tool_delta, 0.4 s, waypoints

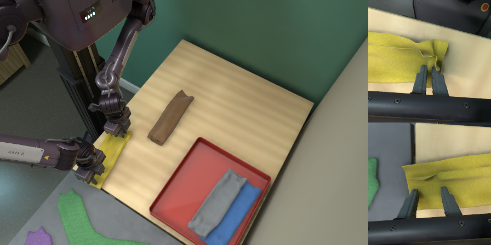R -291 1141 405, 4 100 -4, 40 2 91, 39. L -217 1141 581, 4 100 -3, 40 1 92, 9. Base. Camera 1957, 2 88 48, 100 -2 0

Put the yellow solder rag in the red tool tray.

R500505502499500499490 L500502504500500500498 B500500500
